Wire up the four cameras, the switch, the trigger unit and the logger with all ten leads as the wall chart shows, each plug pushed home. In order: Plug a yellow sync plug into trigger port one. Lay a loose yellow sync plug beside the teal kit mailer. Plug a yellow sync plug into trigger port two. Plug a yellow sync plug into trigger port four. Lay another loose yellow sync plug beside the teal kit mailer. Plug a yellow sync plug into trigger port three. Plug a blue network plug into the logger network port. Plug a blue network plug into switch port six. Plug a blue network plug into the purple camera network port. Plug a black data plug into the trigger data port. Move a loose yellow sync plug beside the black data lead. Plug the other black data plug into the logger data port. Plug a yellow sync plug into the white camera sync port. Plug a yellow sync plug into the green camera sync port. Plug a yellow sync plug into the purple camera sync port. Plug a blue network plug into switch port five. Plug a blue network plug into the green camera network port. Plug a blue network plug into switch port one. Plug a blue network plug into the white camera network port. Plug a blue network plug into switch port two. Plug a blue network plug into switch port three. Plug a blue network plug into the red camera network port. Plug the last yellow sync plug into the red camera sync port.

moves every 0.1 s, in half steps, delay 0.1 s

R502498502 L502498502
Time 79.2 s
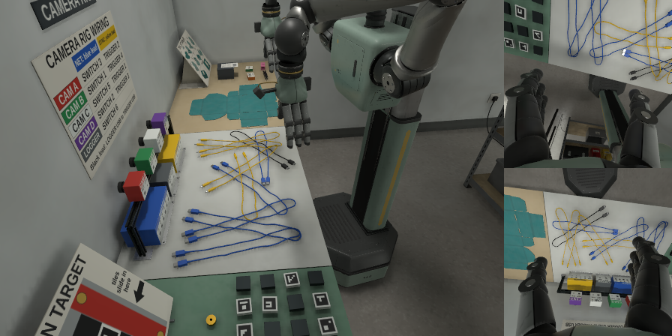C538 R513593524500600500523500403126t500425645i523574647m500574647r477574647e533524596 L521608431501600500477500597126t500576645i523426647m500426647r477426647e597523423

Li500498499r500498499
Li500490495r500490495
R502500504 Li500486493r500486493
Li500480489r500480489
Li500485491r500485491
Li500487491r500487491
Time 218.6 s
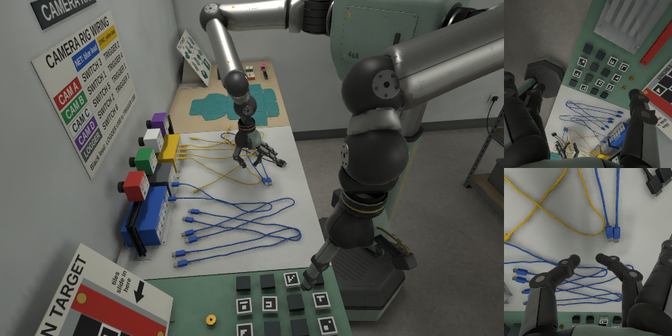C538 R491671475501600499598500519023t500479645i523602629m500520646r477603629e467558532 L535616327500600500408500460126t500576645i523398629m500426647r477398629e602524357

R567540522500464500500e500536482
R561546521500466500500
R548542516500470500500e504542485
R536532512500478500500e506542497
R523522509498486500500
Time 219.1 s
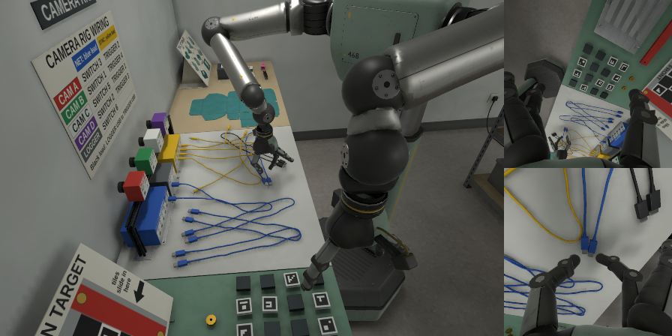C538 R506681479501600500587499548023t500479645i523602629m500520646r477603629e467568529 L535616327500600500408500460126t500576645i523398629m500426647r477398629e602524357

R513510504498492500500
R506504503
hold
hold
hold
hold
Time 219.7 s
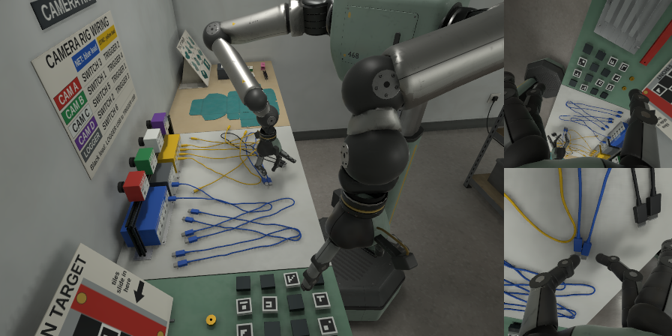C538 R508684480501600500585500553023t500479645i523602629m500520646r477603629e467571529 L535616327500600500408500460126t500576645i523398629m500426647r477398629e602524357

hold
hold
R500498500
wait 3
R506512481
R509524461500502502500
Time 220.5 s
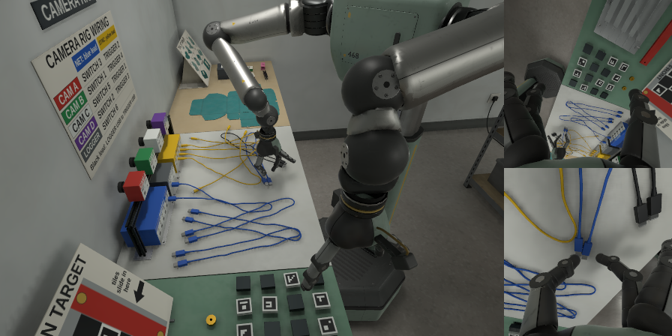C538 R507684480501600500585500553023t500479645i523602629m500520646r477603629e467571529 L535616327500600500408500460126t500576645i523398629m500426647r477398629e602524357

R510526454
R509526461
R505526475500502500500
R503526494
R499518510
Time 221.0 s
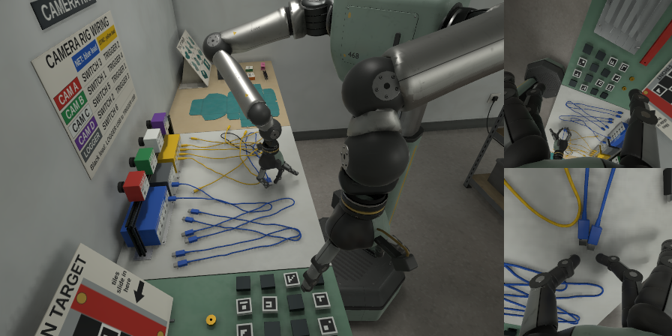C538 R509691470500600500586500552023t500479645i523602629m500520646r477603629e468577517 L535616327500600500408500460126t500576645i523398629m500426647r477398629e602524357

R497510521
R495504527
R496502529
R496500529
R496500529
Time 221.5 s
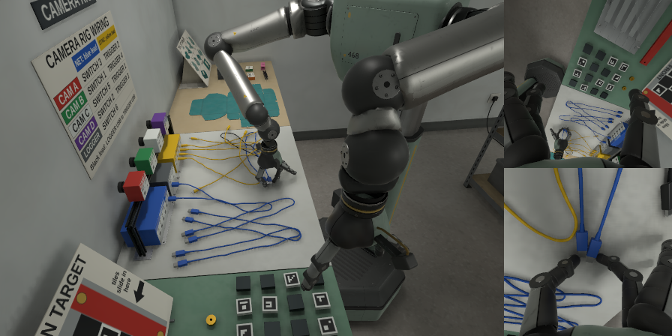C538 R508694476500600500586500551024t500479645i523602629m500520647r477603629e468578522 L535616327500600500408500460126t500576645i523398629m500426647r477398629e602524357

R496500529
R497500525
R498502516
hold
Rt500499499
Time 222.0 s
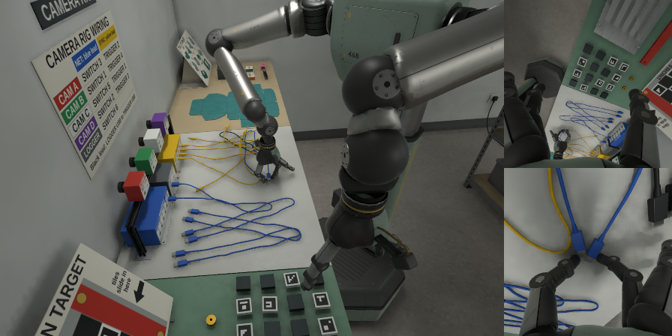C538 R507694481500600500586500551024t500479645i523602629m500520646r477603629e469577529 L535616327500600500408500460126t500576645i523398629m500426647r477398629e602524357

hold
hold
hold
R500500500m500499500
Rt500504499i500498502m500493498r500499501
R500496500t500508498i500495505m500487496r500495504
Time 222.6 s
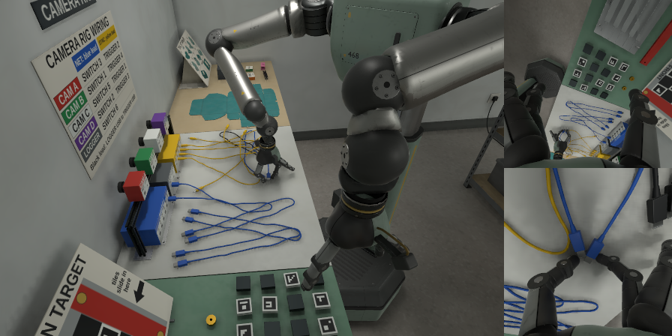C538 R507694481500600500586500551024t500478644i523602629m500520646r477603629e469577529 L535616327500600500408500460126t500576645i523398629m500426647r477398629e602524357

R500478500t500511497i500494505m500484494r500492506e496484497
R500460502t500498501i500502498m500506502r500502498
R501456512500508500500m500512504r500505496
R504472514500510500500m500512504
hold
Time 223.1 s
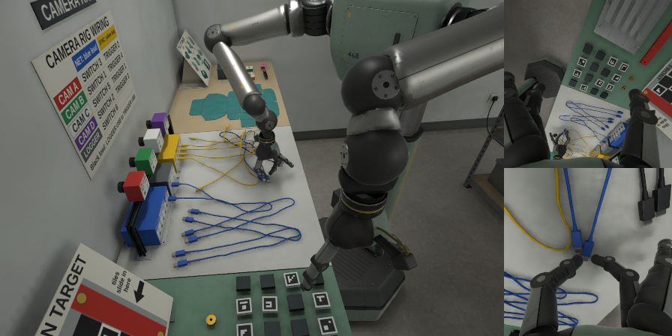C538 R506689482500600500586500551011t500483643i523599632m500512644r477599632e468573531 L535616327500600500408500460126t500576645i523398629m500426647r477398629e602524357

Rm500501500
Rm500499500
R498500516500502500500t500501500m500496499
R495502539500504500500t500499500m500499500
R492506549500504500500t500500501m500501500
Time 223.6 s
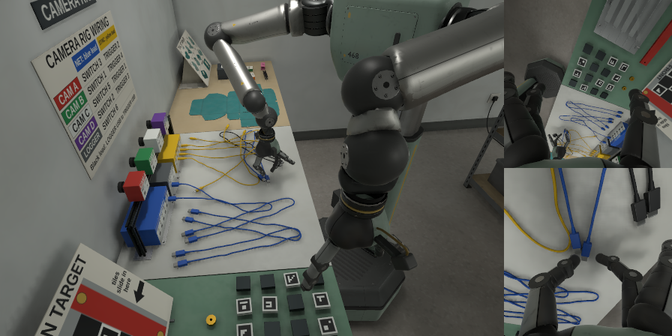C538 R506687484500600500588500547022t500479645i523603629m500519646r477603629e468573533 L535616327500600500408500460126t500576645i523398629m500426647r477398629e602524357

R492508545500504500500m500501500e517508558
R492514533t500501500
R496520519500502500500
R502520500
R504514485
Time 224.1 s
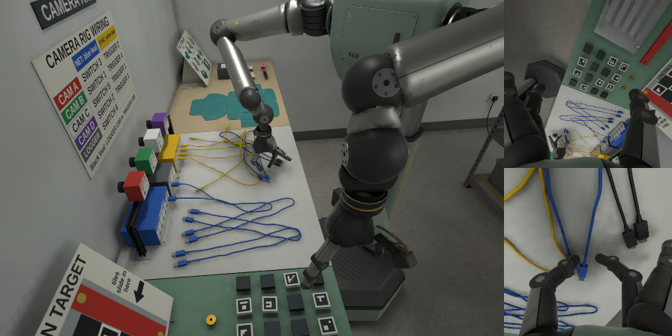C538 R504690494500600500590500544022t500479645i523603629m500519646r477603629e472574546 L535616327500600500408500460126t500576645i523398629m500426647r477398629e602524357

R505506477
R507502475
R507500477
R505500479
R504500485
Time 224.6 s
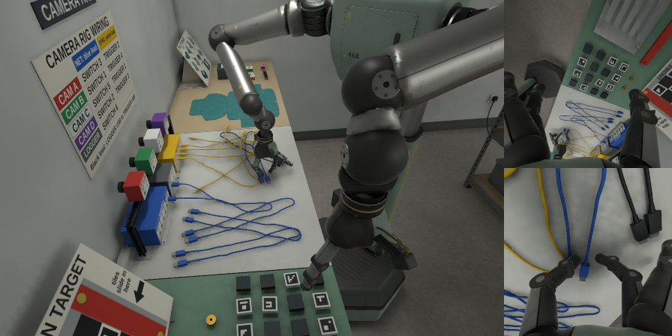C538 R505692489500600500590500544022t500480645i523603629m500519646r477603629e470576539 L535616327500600500408500460126t500576645i523398629m500426647r477398629e602524357

R503500494
Rt500499501
hold
hold
R505500491500496500500
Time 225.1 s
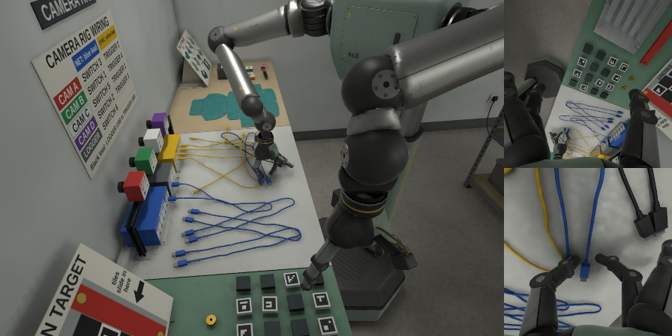C538 R505693486500600500590500544022t500479645i523603629m500519646r477603629e470577537 L535616327500600500408500460126t500576645i523398629m500426647r477398629e602524357

R506500483500494500500
R507502479500492500500
R506502481500492500500
R505500489
Rt500500499
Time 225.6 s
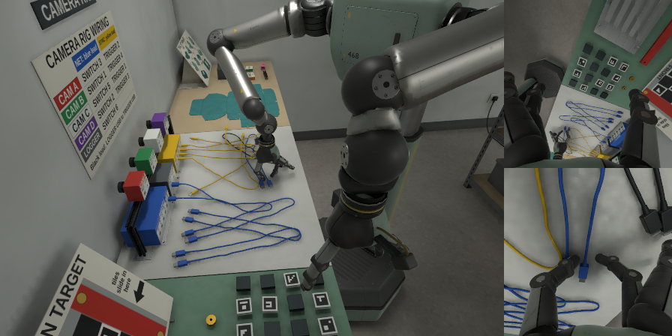C538 R506693483500600500588500548022t500479645i523603629m500519646r477603629e469578532 L535616327500600500408500460126t500576645i523398629m500426647r477398629e602524357

hold
hold
hold
hold
R501500492500496502500
R502502484500494502500
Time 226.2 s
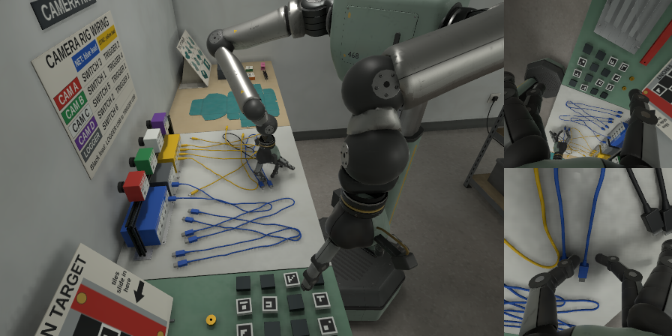C538 R507693482500600500587500549022t500479645i523603629m500519646r477603629e469579532 L535616327500600500408500460126t500576645i523398629m500426647r477398629e602524357

R503502479500494500500
R504500481500494500500
R503500490
R502500498500498500500
hold
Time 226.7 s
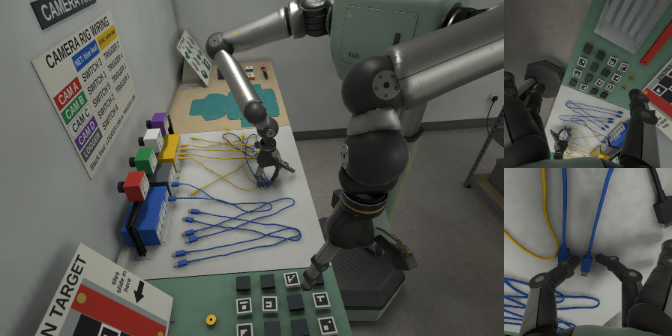C538 R507694478500600500584500554022t500479644i523603629m500519646r477603629e469580527 L535616327500600500408500460126t500576645i523398629m500426647r477398629e602524357

hold
hold
R502500498
R503502496
R503502496
hold
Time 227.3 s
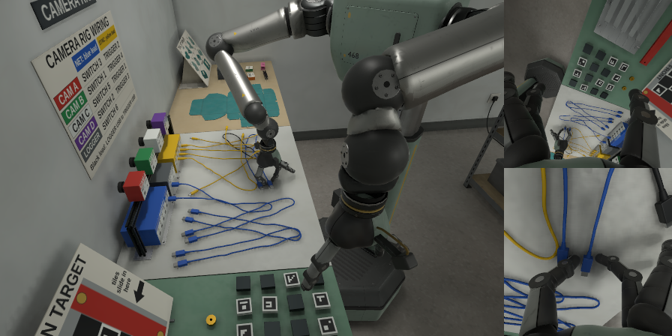C538 R507694477500600500584500554022t500479644i523603629m500519646r477603629e469580526 L535616327500600500408500460126t500576645i523398629m500426647r477398629e602524357

Rt500503499i500498502m500494498r500499501
Rt500506498i500494505m500489496r500496504
Rt500508498i500494505m500487496r500492506
Rt500498501i500502498m500505502r500501499
Rt500497502m500508503
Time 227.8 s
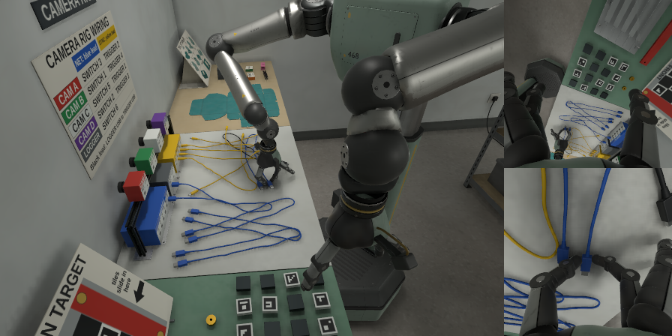C538 R507694477500600500584500554013t500482643i523598633m500513644r477599633e469580526 L535616327500600500408500460126t500576645i523398629m500426647r477398629e602524357

Rt500496502m500508503
Rt500496502m500505501
Rm500504501
R500502502500498500500t500497501
R500502502500494500500t500497501
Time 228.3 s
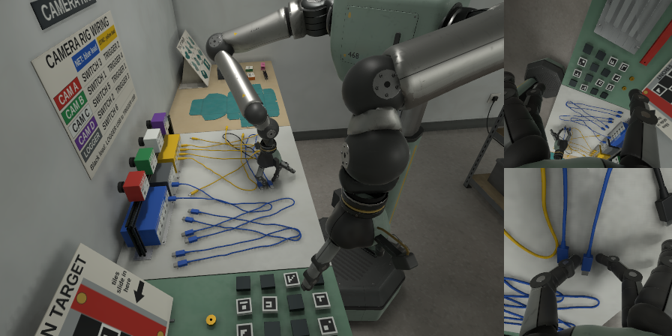C538 R507694477500600500584500554022t500480645i523602629m500520647r477602630e469580526 L535616327500600500408500460126t500576645i523398629m500426647r477398629e602524357

R500502502500490500500
R500502502500488500500t500496501
R500500500500490500500m500501501
hold
hold
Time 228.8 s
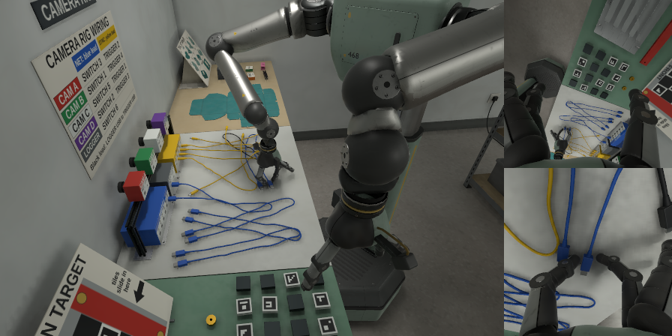C538 R507694477500600500579500561024t500478645i523602629m500520647r477602630e469580526 L535616327500600500408500460126t500576645i523398629m500426647r477398629e602524357

Rt500500501m500499500
Rt500505500m500495500
Rt500506500m500494500
R502502502t500507499m500494499
Rt500506499m500494499
Rt500502499m500497499
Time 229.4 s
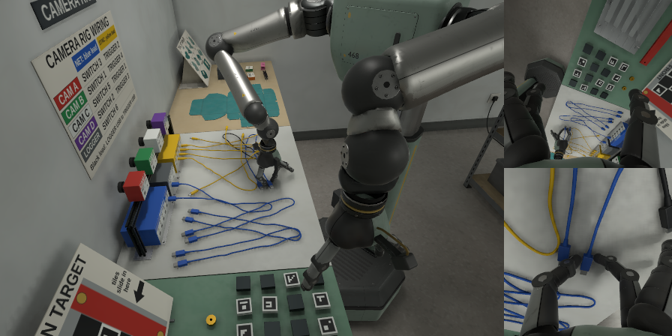C538 R507694477500600500579500561016t500482645i523602629m500516647r477602630e469580526 L535616327500600500408500460126t500576645i523398629m500426647r477398629e602524357

Rt500507497i500497503m500488495r500498502
Rt500512495i500495504m500481492r500494505
Rt500515494i500494505m500478490
R500486504i500494505r500494505
R499466506i500494505r500494505
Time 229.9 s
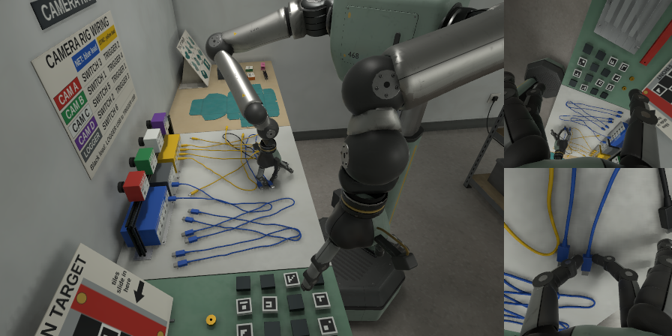C538 R507694477500600500579500561011t500484644i523598633m500513646r477598633e469580526 L535616327500600500408500460126t500576645i523398629m500426647r477398629e602524357

R494462513500506500500i500493505r500494505
R491470523500516500500i500493504r500494504e498476529
R483474538500526500500i500493504e502474546
R476472551500532500500i500493504r500497502
R471470560500536500500i500493504r500496502
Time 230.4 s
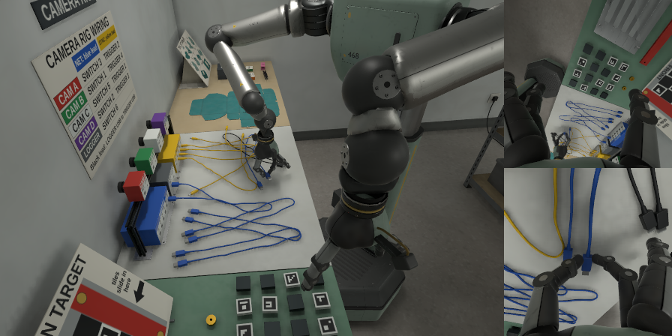C538 R505687481500600500584500554011t500484644i523589639m500513646r477590639e469574534 L535616327500600500408500460126t500576645i523398629m500426647r477398629e602524357

R469468562500538500500i500493504
R471468562500538500500i500494503r500497502
R473468560500536500500r500496502
R471470560500538500500
R471470560500538500500
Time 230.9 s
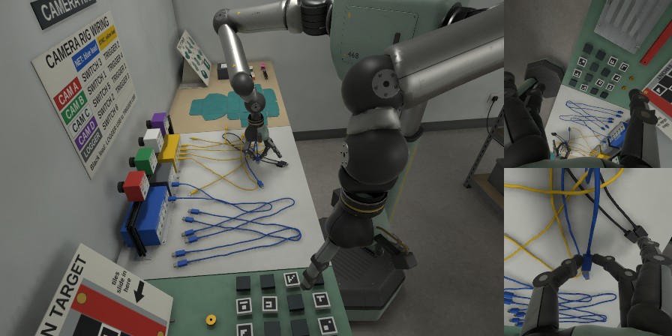C538 R497678498500600500598500519011t500484644i523579645m500513646r477585642e475566558 L535616327500600500408500460126t500576645i523398629m500426647r477398629e602524357

R471468560500536502500i500499500r500498501
R471468560500538500500
R473470560500538500500r500498501
R471468560502538500500
R473468560502536500500
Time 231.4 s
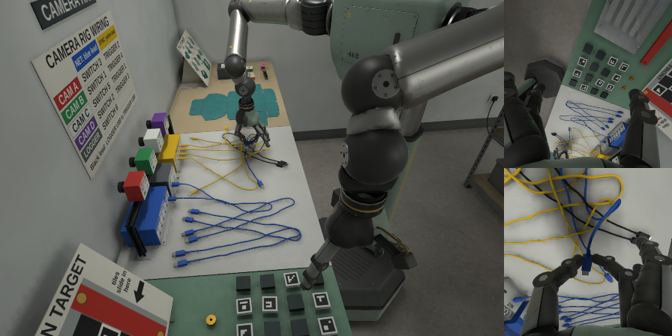C538 R488670514500600499599500483011t500484644i523577645m500513646r477581644e489560579 L535616327500600500408500460126t500576645i523398629m500426647r477398629e602524357

R473468560500536500500e559492549
R473470560500538502500e556498541
R473470560500538502500e553500534
R473468560502538500500
R473468558500536500500
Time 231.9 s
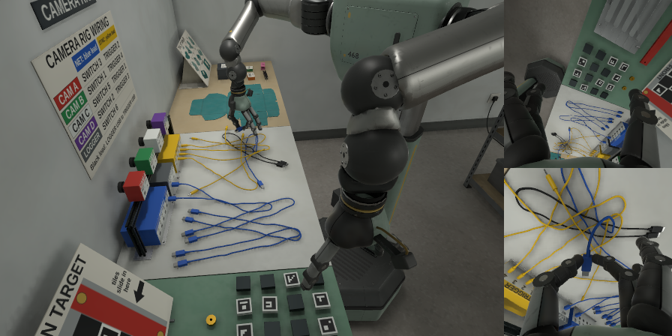C538 R480662531500600499587500450011t500484644i523578645m500513646r477580645e506558592 L535616327500600500408500460126t500576645i523398629m500426647r477398629e601524357

R471468560500536500500e535480520 Le494504501
R473468560500538500500e526468513 Le498504500
R473468560502538500500e519464508
R473468556502536500500e519472510
R470470550500538500500e515490506
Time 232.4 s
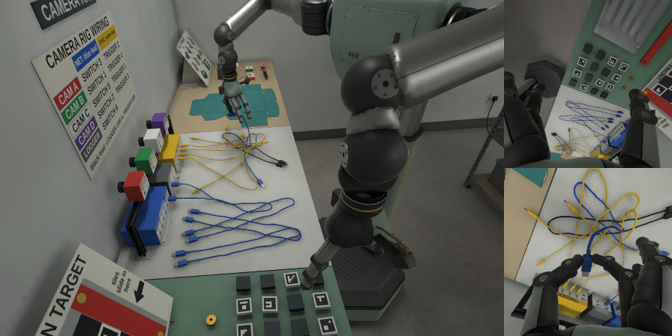C538 R472653547500600500564499423011t500484644i523578645m500513646r477580645e516552598 L534616327500600500408500460126t500576645i523398629m500426647r477398629e601524357

R467474540500536500500e504504501
R452482516502532500500e475510491
R434490486502526502500
R422500457502518500500
R420508437500512500500
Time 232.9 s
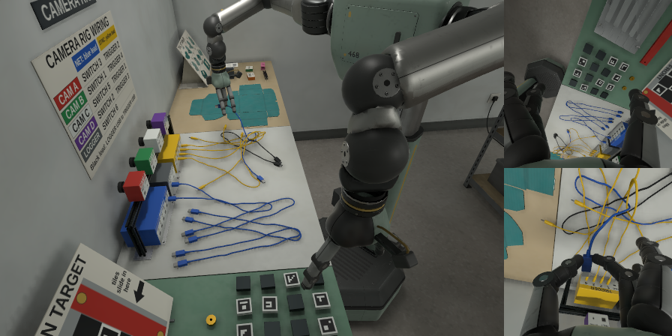C538 R460648554500600500537500407011t500484644i523578645m500513646r477580645e513552596 L535616328500600500408500460126t500576645i523398629m500426647r477398629e601524357

R423512429500512500500
R425512431500512502500
R425512429500510502500
R425512431500510502500
R432510438500510500500
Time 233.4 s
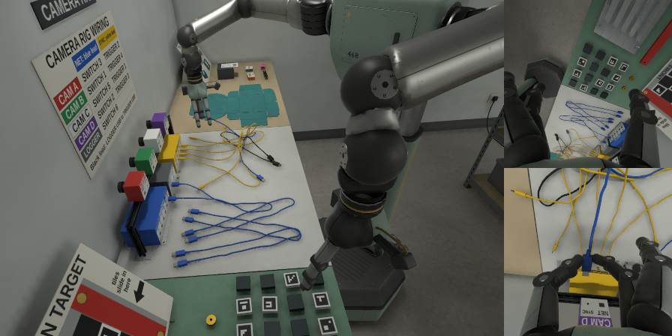C538 R437652536501600500526500403011t500484644i523578645m500513646r477580645e490557580 L534616327500600500408500460126t500576645i523398629m500426647r477398629e602524357

R443508447500508500500
R451504464500506502500
R455500479
R461498491
R469498496
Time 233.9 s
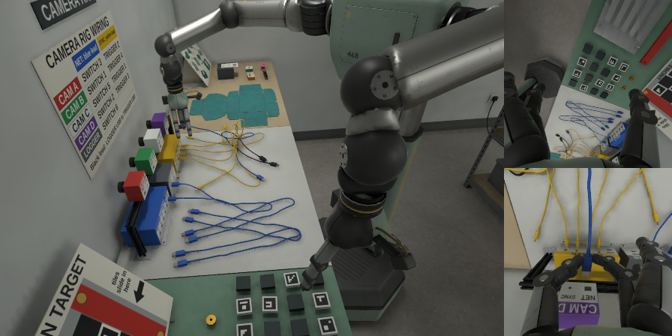C538 R422654524501600500520500402011t500484644i523578645m500513646r477580645e478561563 L534616327500600500408500460126t500576645i523398629m500426647r477398629e602524357

R482498498
hold
R502496500
hold
hold
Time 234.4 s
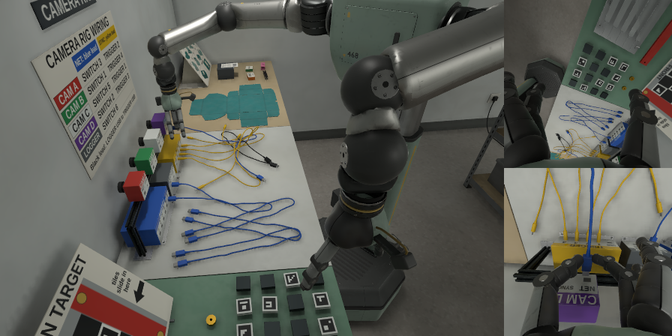C538 R416654523500600500520500402011t500484644i523578645m500513646r477580645e476562559 L534616327500600500408500460126t500576645i523398629m500426647r477398629e602524357

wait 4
R504496500
hold
hold
hold
R500498498500498500500
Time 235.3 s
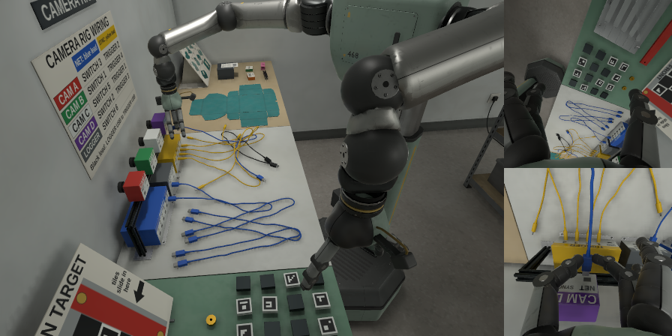C538 R416654523500600500520500402011t500484644i523578645m500513646r477580645e476562559 L534616327500600500408500460126t500576645i523398629m500426647r477398629e602524357

R496498497498494498500
R494498497498492498500
R494498499
R492498497
R492498499
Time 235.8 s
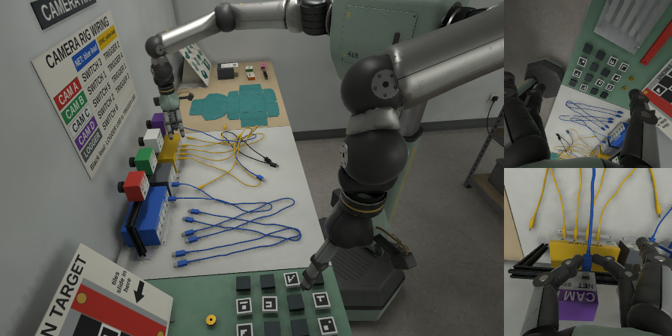C538 R414654522501600499524499403011t500484644i523578645m500513646r477580645e475562557 L534616327500600500408500460126t500576645i523398629m500426647r477398629e602524357

R492496499e494492483
R492496499e494496483
R492496497e489502479
hold
hold
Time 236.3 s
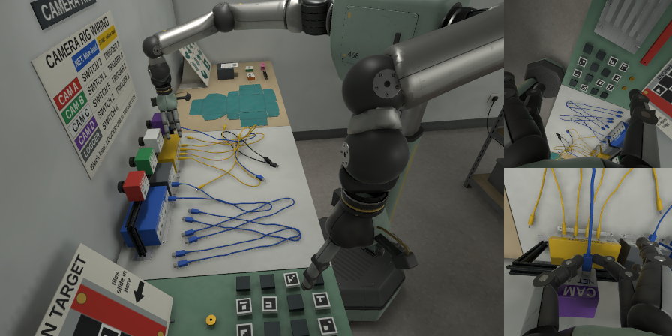C538 R411654522501600499524499403011t500485644i523578645m500513646r477580645e473562554 L535616327500600500408500460126t500576645i523398629m500426647r477398629e602524357

hold
hold
hold
hold
Rt500521490i500501500m500470483
R498498496t500525487m500464478
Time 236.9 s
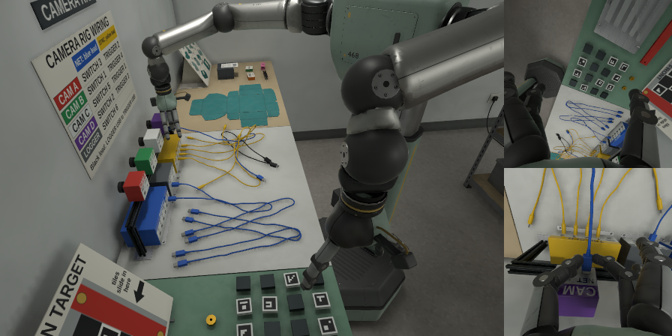C538 R411654522501600499524499403011t500485644i523578645m500513646r477580645e473562554 L535616327500600500408500460126t500576645i523398629m500426647r477398629e602524357

R493496495m500464477r500499500
R491496493i500499500
R489496493t500525487r500499500
R485496492498498502500
R483496492e489492479
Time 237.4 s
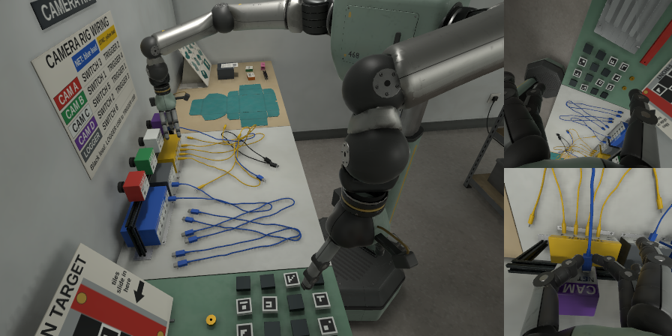C538 R411654522502600500523499403010t500485644i523578645m500513646r477579645e472562552 L535616327500600500408500460126t500576645i523398629m500426647r477398629e602524357

hold
hold
hold
hold
hold
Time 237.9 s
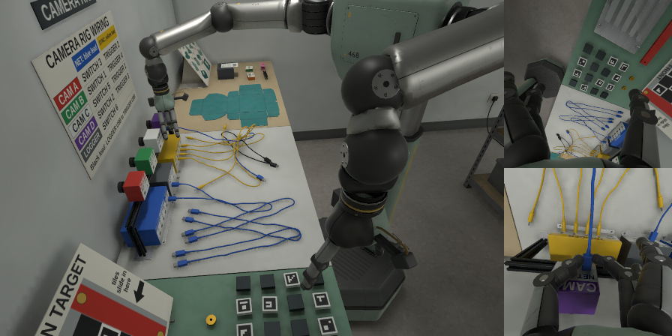C538 R409654522502600500524499403010t500485644i523578645m500513646r477578645e472561550 L535616327500600500408500460126t500576645i523398629m500426647r477398629e601524357

hold
hold
R495496495
R500498496t500519491m500471484r500499500
R501498496t500507497m500489496r500499500
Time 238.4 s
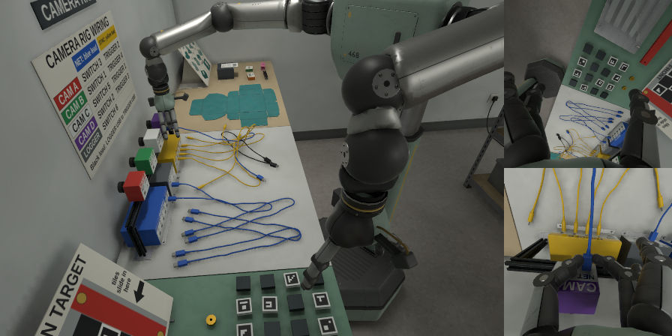C538 R409654522502600499524499403010t500485644i523578645m500513646r477578645e472561551 L535616327500600500408500460126t500576645i523398629m500426647r477398629e601524357

R503498496t500499500m500500501r500501500
Rm500501500r500501500
R504494498m500500499
R512478499m500500499
R524460499t500499500i500502499m500502500r500501499
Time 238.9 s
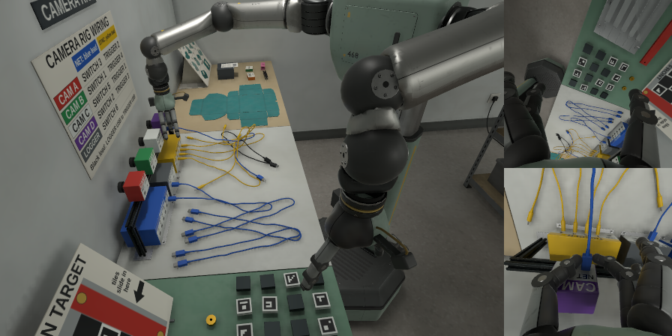C538 R410653522501600499524499403014t500482645i523578645m500514646r477579645e472560552 L534616327500600500408500460126t500576645i523398629m500426647r477398629e602524357

R550456500500496500500t500497499m500505500e519478542
R573464501500492500500t500497500i500510495r500511494e527478555
R568482500500480500500t500497500i500513493m500504500r500514492e523494541
R550500496500468500500i500517490r500517489
R543512493500462500500i500514490r500514491
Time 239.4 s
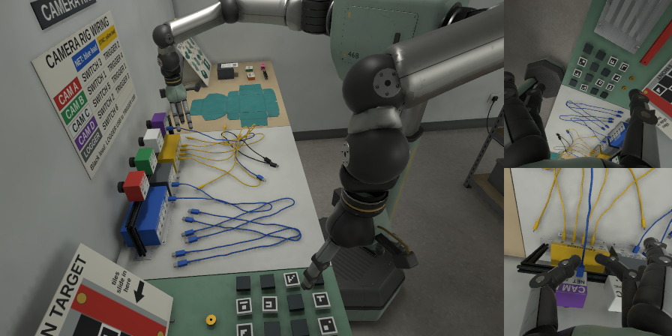C538 R423646521500600499535499406021t500480644i523588639m500519646r477589639e478557565 L535616327500600500408500460126t500576645i523398629m500426647r477398629e602524357

R545514490500462500500i500510493r500510493
R549512492500462500500i500506495
R552512494500462500500r500502498
R552512494500462500500i500501499
R551514492500462500500i500504497r500501499
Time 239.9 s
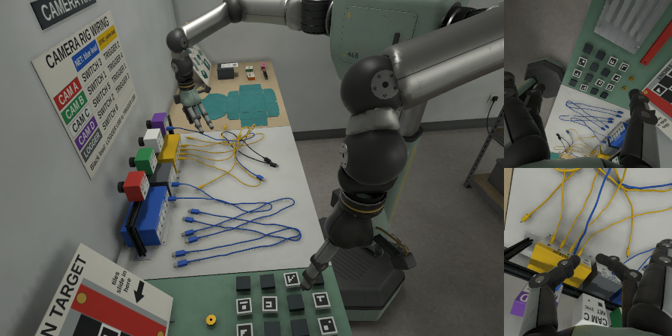C538 R434650519501600499563499422023t500479645i523600631m500519646r477602630e482558570 L534616327500600500408500460126t500576645i523398629m500426647r477398629e602524357

R549514492500462500500i500504496r500503497
R549514492500462500500i500502498
R549514492500462500500
R549514492500462500500
R551514492500462500500
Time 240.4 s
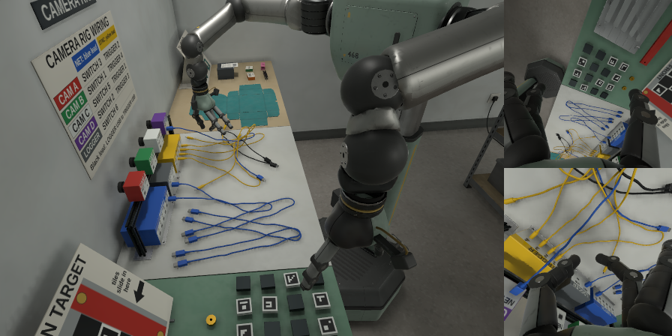C538 R447654517501600500587499450023t500479645i523603629m500520646r477600631e485558574 L534616327500600500408500460126t500576645i523398629m500426647r477398629e602524357

R551512492500462500500
R549512492500462500500
R549514492500462500500
R549514492500462500500
R551514492500462500500
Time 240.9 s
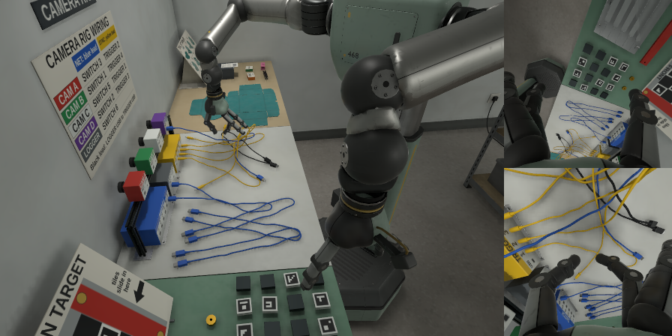C538 R462659514501600500599499488023t500479645i523603629m500520646r477600631e487559576 L535616327500600500408500460126t500576645i523398629m500426647r477398629e602524357

R551514492500464500500
R549512492500464500500
R549514492500462500500
R549514492498460500500
R551514492498462500500
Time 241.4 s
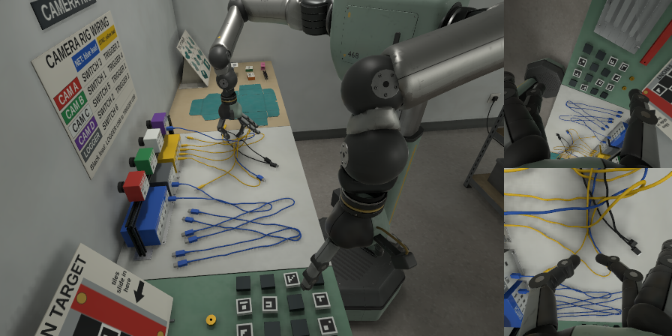C538 R473662512500600501598499520023t500479645i523603629m500520646r477600631e488559577 L535616327500600500408500460126t500576645i523398629m500426647r477398629e602524357

R549512492500462500500
R549514492500462500500
R549514492500462500500
R547514492500462500500
R543516493500462500500
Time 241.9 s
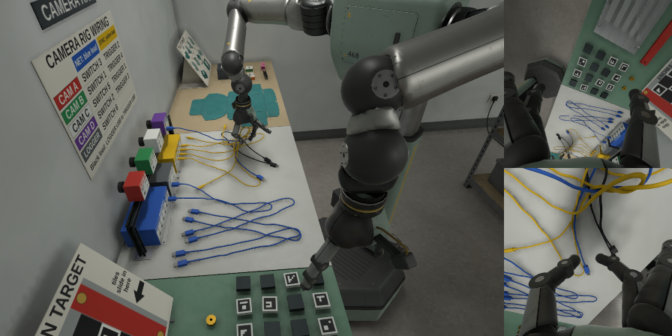C538 R486667510500600500584499554023t500479645i523603629m500520646r477600631e486561575 L535616327500600500408500460126t500576645i523398629m500426647r477398629e602524357

R543518493500464500500
R547522492500462500500
R553528491498462500500e483514474
R555532491498462500500e480516468
R553532491500462500500
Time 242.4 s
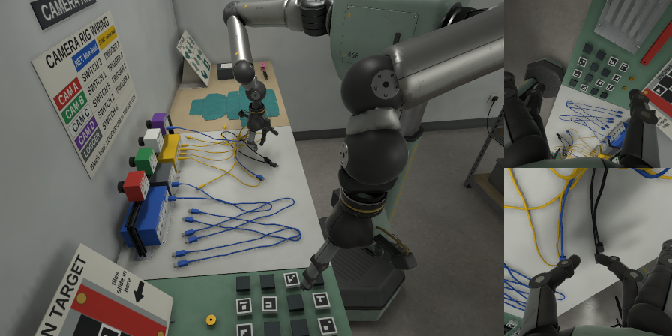C538 R500674508500600500557500582023t500479645i523603629m500520646r477600631e483564570 L535616327500600500408500460126t500576645i523398629m500426647r477398629e602524357

R552534494500462500500
R545532492498466500500
R539528493500470500500
R532520494500478500500
R522514495498484500500
